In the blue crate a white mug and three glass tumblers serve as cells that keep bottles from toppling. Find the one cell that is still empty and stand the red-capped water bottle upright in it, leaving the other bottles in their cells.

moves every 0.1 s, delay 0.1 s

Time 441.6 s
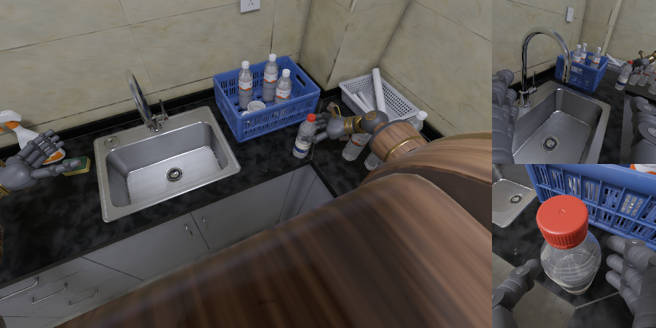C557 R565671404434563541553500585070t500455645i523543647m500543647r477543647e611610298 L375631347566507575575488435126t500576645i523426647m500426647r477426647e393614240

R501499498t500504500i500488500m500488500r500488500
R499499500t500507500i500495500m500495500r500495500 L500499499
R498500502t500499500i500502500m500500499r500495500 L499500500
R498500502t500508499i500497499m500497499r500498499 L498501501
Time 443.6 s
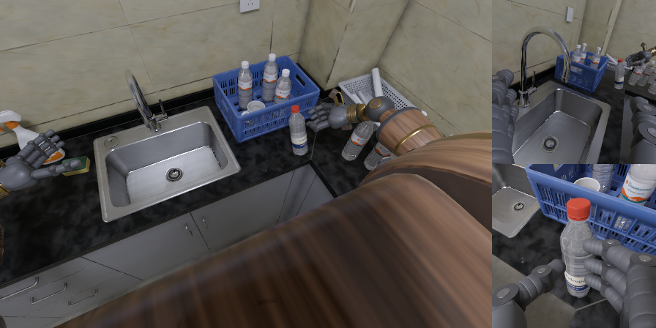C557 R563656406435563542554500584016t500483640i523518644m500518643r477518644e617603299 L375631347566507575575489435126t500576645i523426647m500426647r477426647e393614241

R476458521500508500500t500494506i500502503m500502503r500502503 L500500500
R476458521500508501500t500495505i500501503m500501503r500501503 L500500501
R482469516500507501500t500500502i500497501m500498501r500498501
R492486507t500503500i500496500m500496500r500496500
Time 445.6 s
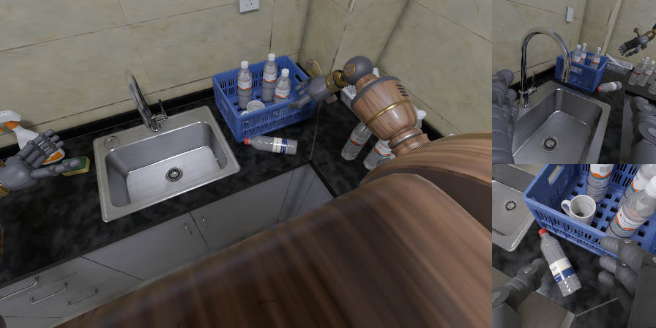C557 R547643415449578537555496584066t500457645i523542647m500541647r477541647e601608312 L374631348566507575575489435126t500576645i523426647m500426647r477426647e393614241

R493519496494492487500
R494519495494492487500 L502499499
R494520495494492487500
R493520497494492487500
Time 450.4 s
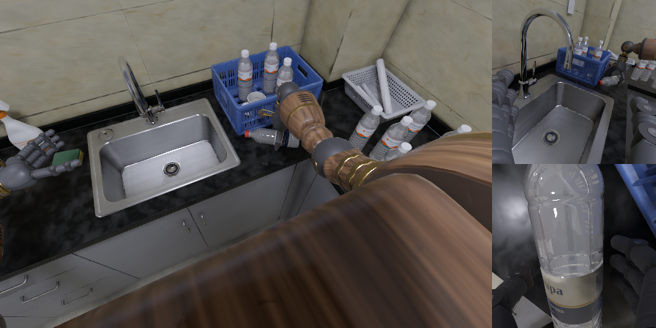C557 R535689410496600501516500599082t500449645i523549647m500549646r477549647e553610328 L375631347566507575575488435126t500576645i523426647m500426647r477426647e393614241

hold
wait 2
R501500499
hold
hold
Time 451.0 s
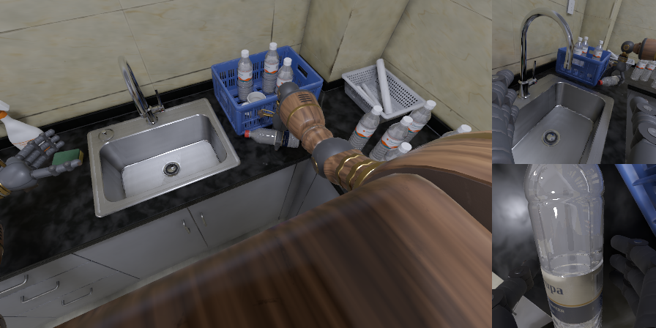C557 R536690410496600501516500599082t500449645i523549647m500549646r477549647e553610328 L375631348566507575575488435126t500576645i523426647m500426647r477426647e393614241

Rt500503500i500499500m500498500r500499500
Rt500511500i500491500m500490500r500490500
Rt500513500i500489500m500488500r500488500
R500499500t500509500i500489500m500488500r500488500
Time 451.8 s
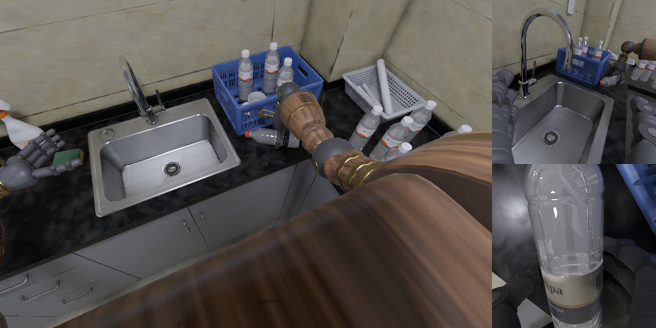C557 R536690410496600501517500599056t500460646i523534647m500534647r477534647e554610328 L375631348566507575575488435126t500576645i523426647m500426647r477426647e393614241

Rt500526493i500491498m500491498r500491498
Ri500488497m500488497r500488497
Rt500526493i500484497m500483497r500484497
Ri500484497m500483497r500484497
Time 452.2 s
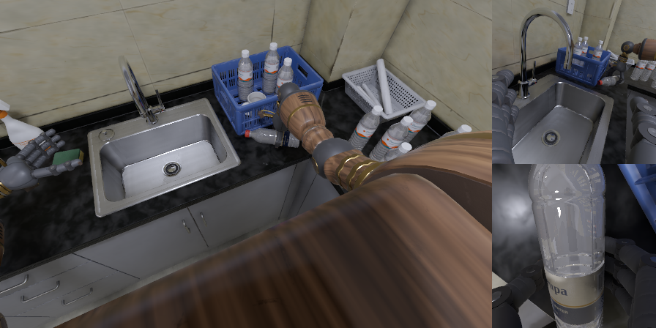C557 R536690410496600500517500599051t500466644i523535647m500535646r477534647e554610328 L375631348566507575575488435126t500576645i523426647m500426647r477426647e393614241

hold
hold
hold
hold
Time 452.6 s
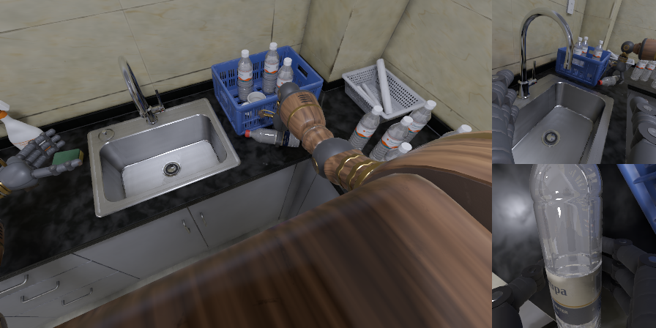C557 R536690410496600501517500599047t500467644i523532646m500532646r477532646e554610328 L375631348566507575575488435126t500576645i523426647m500426647r477426647e393614241

R498498499
hold
hold
hold
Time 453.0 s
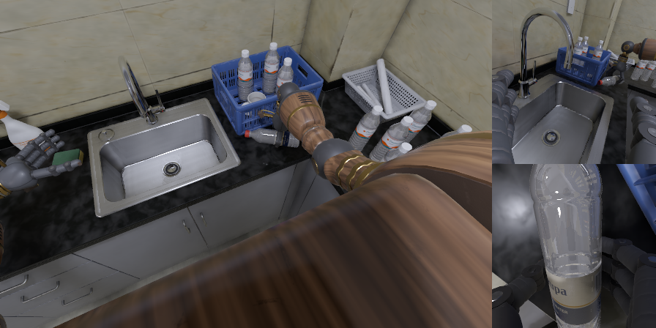C557 R536690410496600501517500599047t500467644i523532646m500532646r477532646e553610328 L375631347566507575575488435126t500576645i523426647m500426647r477426647e393614240

R500498499
R502496499
R505488499
R509480499
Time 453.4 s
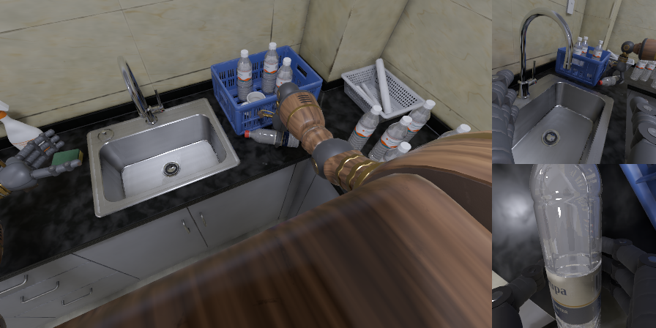C557 R535690410496600500516500599047t500467644i523532647m500532646r477532646e553611328 L375631347566507575575488435126t500576645i523426647m500426647r477426647e393614241

R510476498501500502500
R508475497501501505500
R505479497501501509500
R502483498502501512500
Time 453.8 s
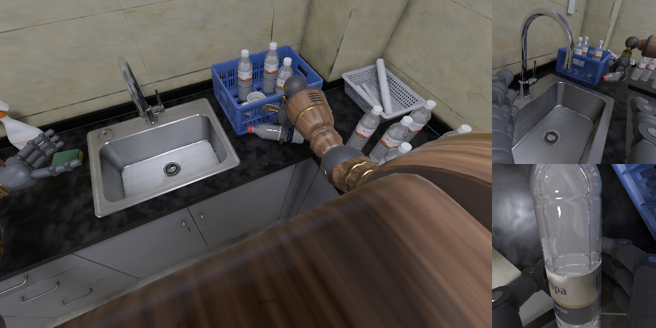C557 R539681409493600501517500599047t500467644i523532647m500532646r477532646e560613325 L375631347566507575575488435126t500576645i523426647m500426647r477426647e393614240

R502486498502502513500
R500486498503502514500
R499486497503502514500
R499487497503503513500
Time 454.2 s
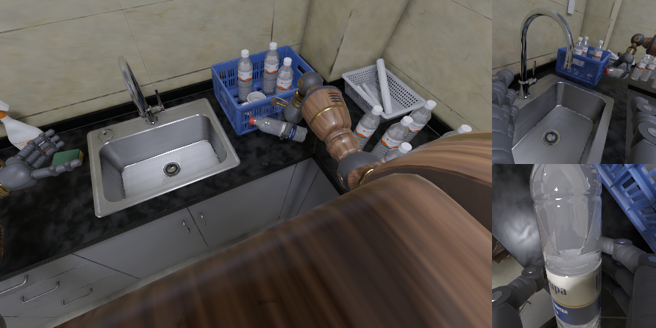C557 R539675409475597505519500598047t500467644i523532647m500532646r477532646e570615321 L375631347566507575575488435126t500576645i523426647m500426647r477426647e393614240

R499488498503503513500
R499490498503503514500
R499491498503503513500
R499491497504503513500
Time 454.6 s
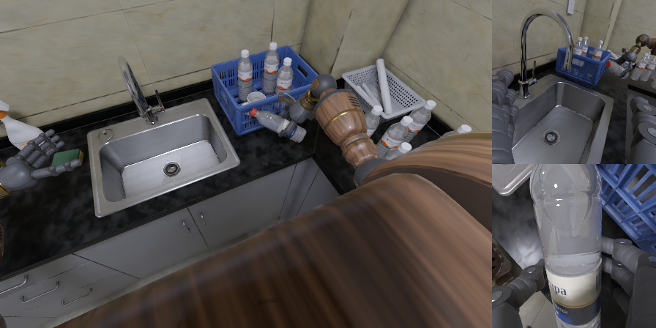C557 R538671408456589510523500597047t500467644i523532646m500532646r477532646e579616317 L375631347566507575575488435126t500576645i523426647m500426647r477426647e393614240

R499491497504504513500
R500491496504504513500 L500498498
R500493497504504513500 L501499499
R500495498504504513500 L501500501
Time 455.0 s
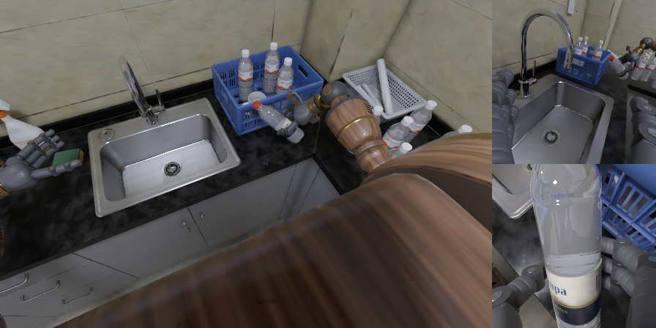C557 R537667407441578518529500596047t500467644i523532646m500532646r477532646e587616313 L375631347566507575575488435126t500576645i523426647m500426647r477426647e393614241

R499496498505504513500
R499496497505504512500
R498497496505504512500
R498497497505504512500
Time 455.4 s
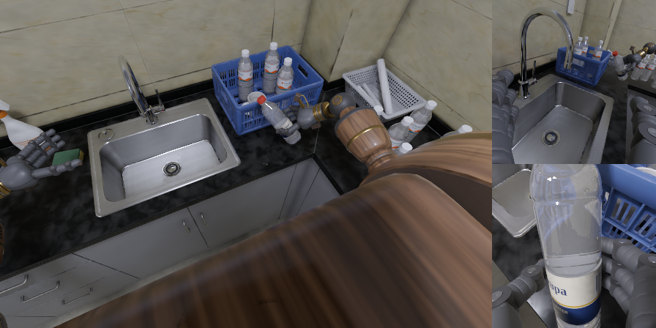C557 R536666406428564527535500594047t500467644i523532646m500532646r477532646e593617307 L375631348566507575575488435126t500576645i523426647m500426647r477426647e393614240

R498498497505505512500
R497498498505505512500
R498499497505505512500 L500499500
R498500496506505512500 L500499499
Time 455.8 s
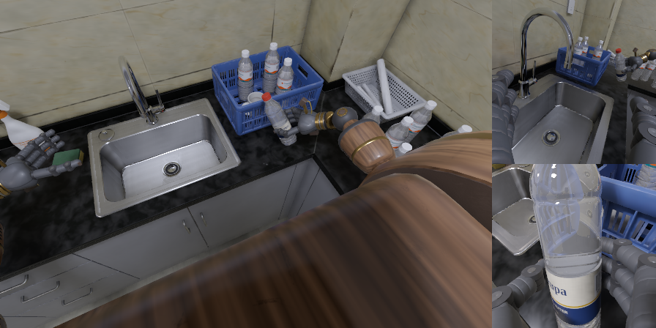C557 R535665406420548536541500591047t500467644i523532646m500532646r477532646e595619302 L375631347566507575575488435126t500576645i523426647m500426647r477426647e393614240

R498500496507504512500
R497501497506505511500 L500499498
R496501499506505511500 L499500499
R495502498506505511500
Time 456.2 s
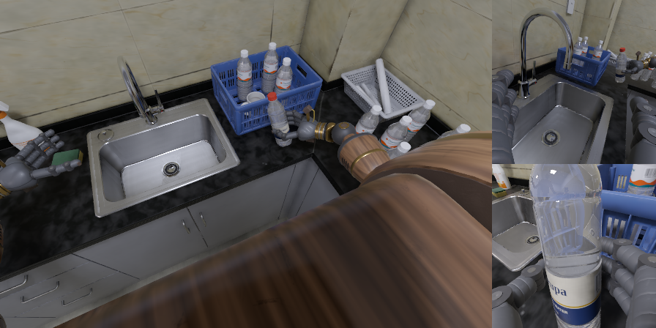C557 R534666406416530546548500588047t500467644i523532646m500532646r477532646e594621298 L375631347566507575575489435126t500576645i523426647m500426647r477426647e393614241

R496502497507505511500
R498502497507505511500
R499502497507506510500
R499502497507506509500 L501499500
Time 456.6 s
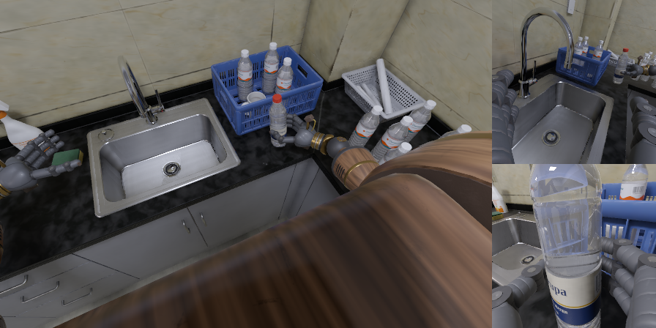C557 R533667405417511554554500584047t500467644i523532646m500532646r477532646e590625296 L375631347566507575575488435126t500576645i523426647m500426647r477426647e393614240

R499502498505504507500
R498500499503502505500
hold
R500498499501501501500
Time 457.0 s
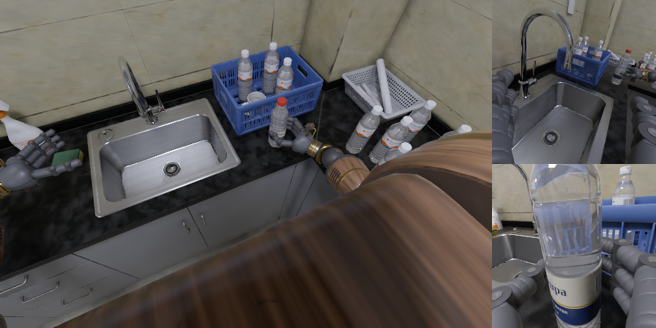C557 R532668404420498560560500580047t500467644i523532646m500532646r477532646e585627295 L375631347566507575575488435126t500576645i523426647m500426647r477426647e393614240

hold
R500499499500500500500
hold
R499500500
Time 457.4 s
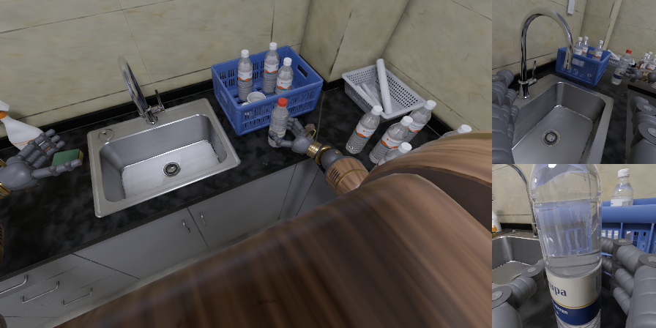C557 R532668404420496560560500580047t500467644i523532646m500532646r477532646e585627295 L375631348566507575575488435126t500576645i523426647m500426647r477426647e393614240

R500505499
R500510498 L500498498
R501511499 L500499500
R501508500 L500500501
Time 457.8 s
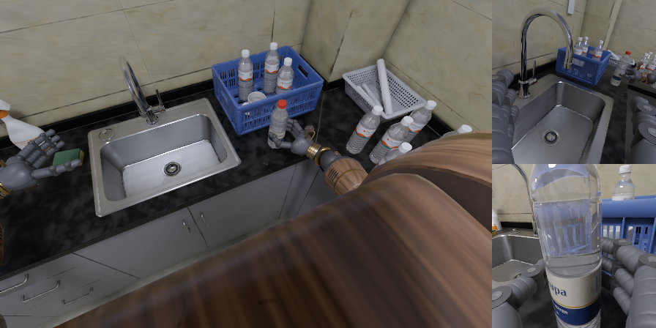C557 R532671405420496560560500580047t500467644i523532646m500532646r477532646e582627297 L375631348566507575575489435126t500576645i523426647m500426647r477426647e393614241

R500506500
R500505499
hold
L500499498
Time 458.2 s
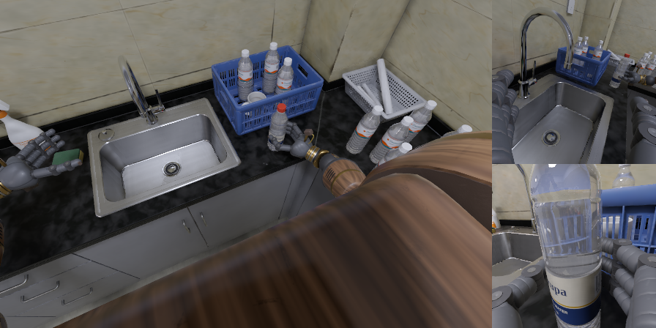C557 R532675404420496560560500580047t500467644i523532646m500532646r477532646e580627299 L375631348566507575575488435126t500576645i523426647m500426647r477426647e393614241

R499498499500499500500
hold
hold
hold
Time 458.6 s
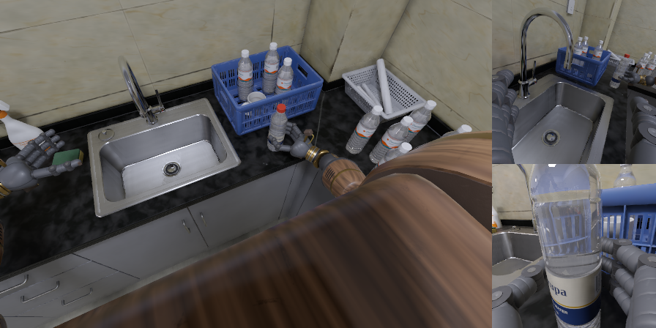C557 R532675404420496560560500580047t500467644i523532646m500532646r477532646e580627300 L375631348566507575575488435126t500576645i523426647m500426647r477426647e393614240

hold
R501499500
hold
hold
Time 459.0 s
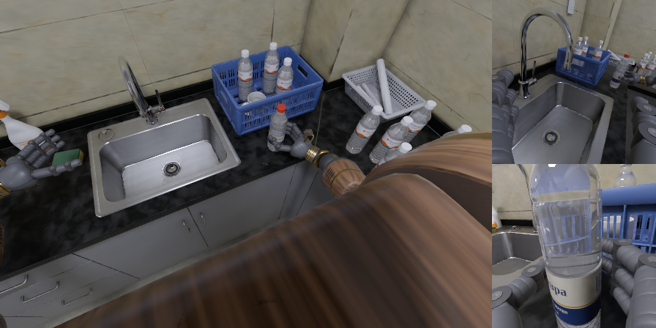C557 R532675404420496560560500580047t500467644i523532646m500532646r477532646e579627300 L375631348566507575575488435126t500576645i523426647m500426647r477426647e393614240

hold
L500499498
R501499498t500522494i500489497m500487497r500488497
R500499500t500510498i500495499m500494499r500494499 L499499499
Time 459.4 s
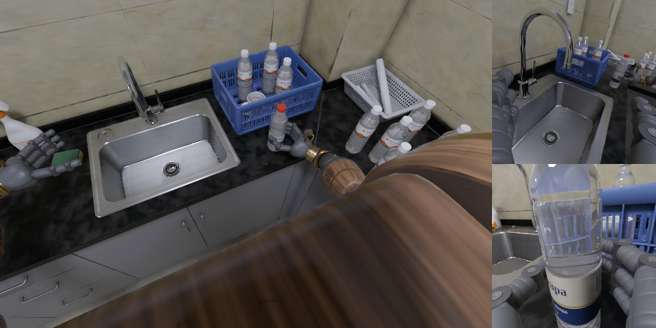C557 R532675405420496560560500580047t500467644i523532646m500532646r477532646e579627300 L375631347566507575575488435126t500576645i523426647m500426647r477426647e393614241

R499499501t500499500i500501500m500501500r500501500
Rt500498500i500502500m500502500r500502500
Rt500498500i500503500m500503500r500503500
Rt500497500i500503500m500503500r500503500
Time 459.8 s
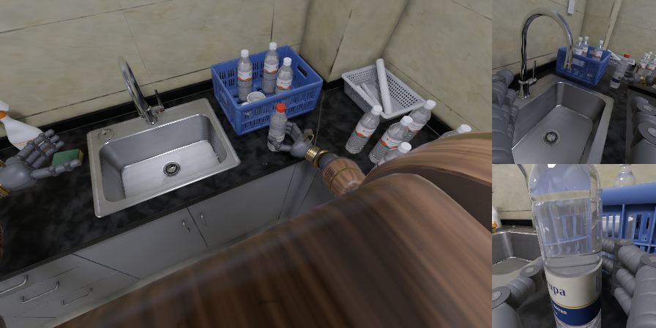C557 R532675405420496560560500580052t500464644i523534646m500534646r477533646e579626301 L375631347566507575575488435126t500576645i523426647m500426647r477426647e393614240

Rt500491500i500509500m500509500r500510500
Rt500481500i500518500m500518500r500517500
Rt500485500i500515500m500515500
Ri500509500m500509500
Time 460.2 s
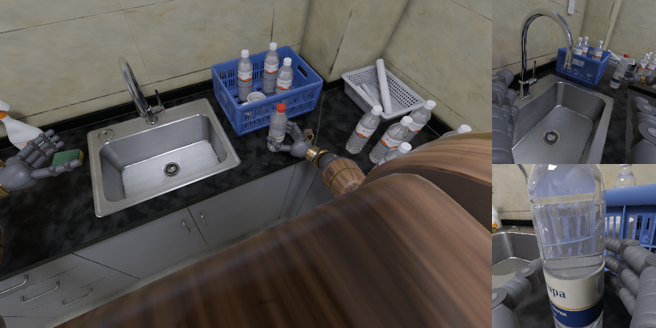C557 R532675405420496559560500580069t500456645i523543647m500543647r477543647e579626301 L375631347566507575575488435126t500576645i523426647m500426647r477426647e393614240

Rt500497500
Rr500501500
hold
hold
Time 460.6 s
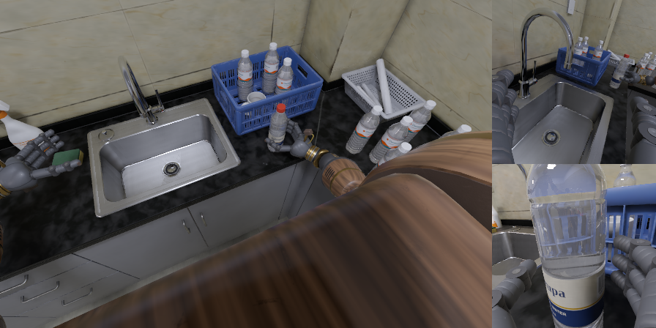C557 R532675405420496560560500580087t500447645i523552647m500552647r477552646e579626301 L375631347566507575575488435126t500576645i523426647m500426647r477426647e393614240

hold
R502497498498500498500
R503494498496501495500
R503491498494501493500
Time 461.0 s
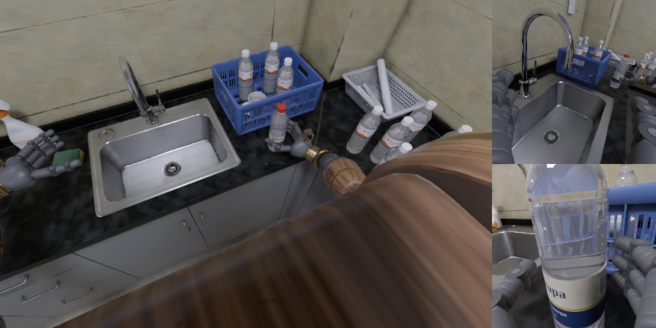C557 R532675405420498560560500580087t500447645i523552647m500552647r477552647e581627299 L375631347566507575575488435126t500576645i523426647m500426647r477426647e393614240

R502489499493501491500
R502489499492500490500
R502488499492500489500
R501487499492501489500
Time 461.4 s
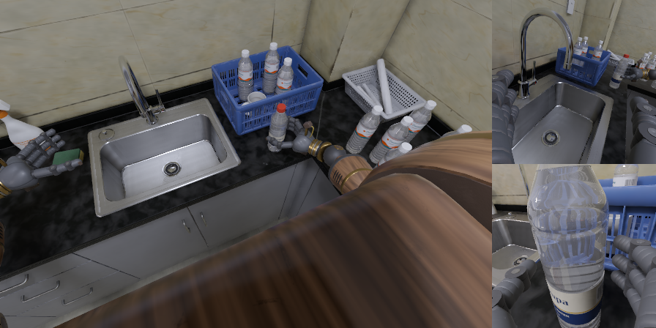C557 R533671404421515560560501580087t500447645i523552647m500552647r477552647e590626292 L375631348566507575575488435126t500576645i523426647m500426647r477426647e393614241

R501487498492501490500
R501488499491500490500
R500489499491500490500 L499500499
R500488500492500489500
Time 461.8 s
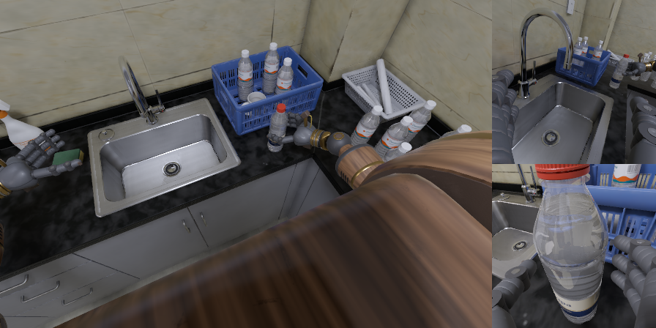C557 R534666404426535557561500579087t500447645i523552647m500552647r477552647e598623291 L375631348566507575575489435126t500576645i523426647m500426647r477426647e393614241

R501488499492500489500
R501488499491501490500
R501489500492501490500
R502490499493501492500
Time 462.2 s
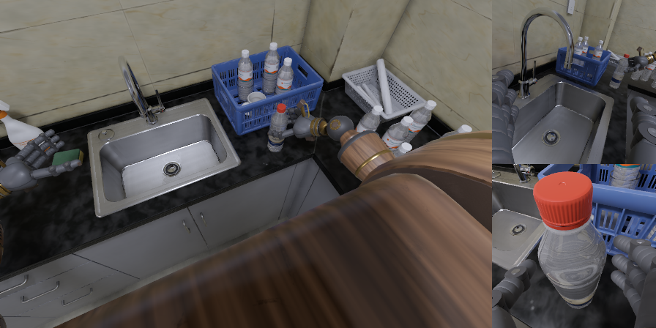C557 R534662403433553552562500579087t500447645i523552647m500552647r477552647e602620292 L375631347566507575575488435126t500576645i523426647m500426647r477426647e393614240

R501493499495500494500 L501499500
R499496500497500496500 L500500500
L499500500
hold
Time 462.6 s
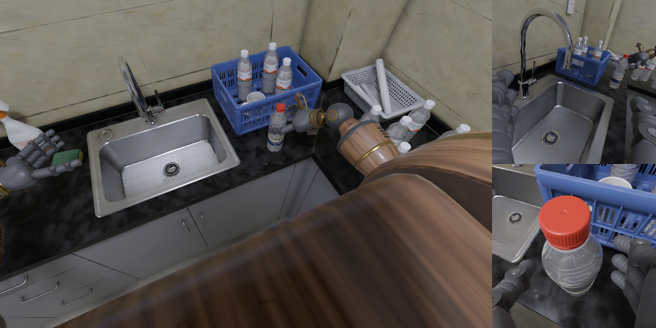C557 R534659403439563548562500578087t500447645i523552647m500552647r477552647e602618296 L375631347566507575575488435126t500576645i523426647m500426647r477426647e393614240

R500500500
Rt500502500i500499500m500498500r500498500
Rt500511500i500490500m500490500r500490500
R500500500t500512500i500488500m500488500r500488500 L501500501
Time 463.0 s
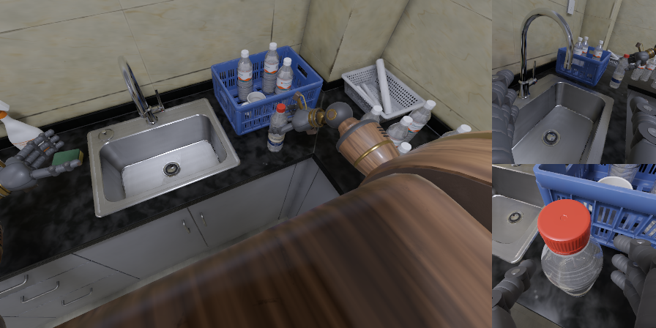C557 R534659404439563548562500578087t500447645i523552647m500552647r477552647e601619296 L375631347566507575575489435126t500576645i523426647m500426647r477426647e393614241

Ri500488500m500488500r500488500
Rt500506500i500488500m500488500r500488500
R500499500t500504500i500488500m500488500r500488500
Rt500506500i500494500m500495500r500495500 L500499498
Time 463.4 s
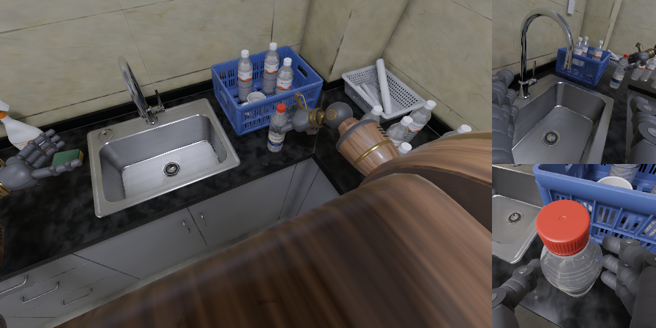C557 R534659403439563548562500578062t500458645i523538647m500538647r477538647e601619295 L375631348566507575575488435126t500576645i523426647m500426647r477426647e393614240

Rt500499500i500495500m500501500r500499500 L500499498
Rt500506499i500498499m500497499r500497499 L501499500
Rt500515497i500493498m500491498r500492498 L501500502
Rt500524495i500489498m500486498r500488498
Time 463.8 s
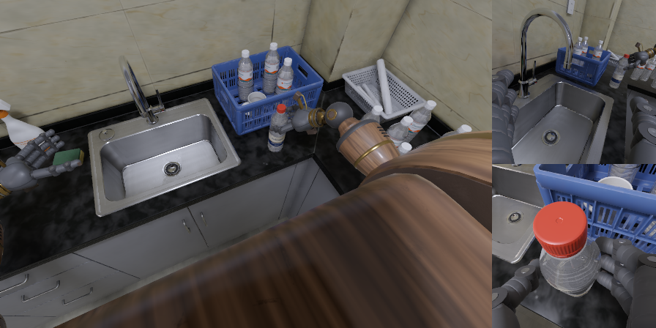C557 R534659404440563549563500578060t500458645i523532647m500535647r477533647e601618296 L375631348566507575575489435126t500576645i523426647m500426647r477426647e393614241

Rt500524495i500488498m500486498r500488498
Rt500525495i500487498m500485498r500486498 L500499499
Ri500487497m500485497
Ri500487497
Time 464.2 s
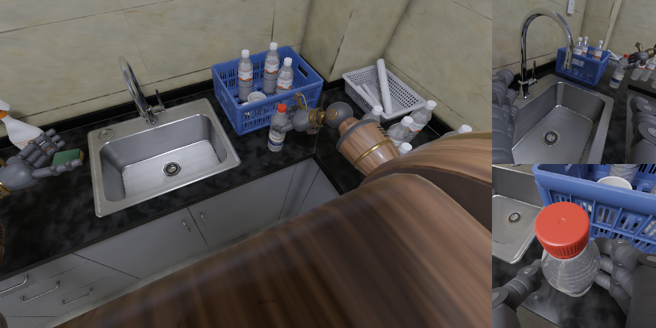C557 R534659404440563548563500578053t500462644i523530646m500533647r477531646e601618296 L375631348566507575575488435126t500576645i523426647m500426647r477426647e393614241

Rr500487497
R500499499
R500499498 L500499497
hold
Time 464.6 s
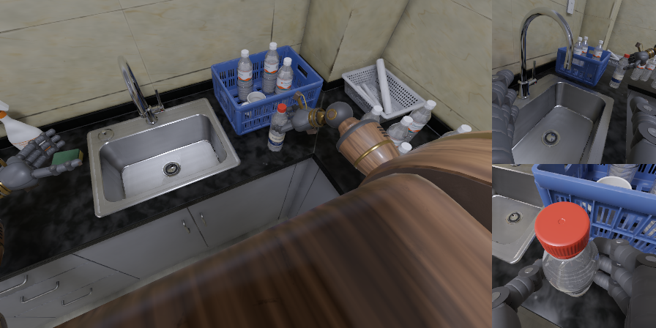C557 R534659403440563548563500578051t500463644i523529646m500532647r477529646e602618295 L375631348566507575575488435126t500576645i523426647m500426647r477426647e394614240

hold
hold
hold
hold
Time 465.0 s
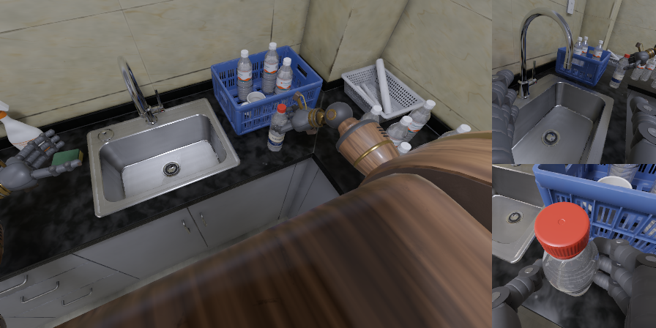C557 R534659403439563548562500578050t500463644i523529646m500532647r477529646e601619295 L375631347566507575575488435126t500576645i523426647m500426647r477426647e393614240

R499499500
hold
L500499500
hold
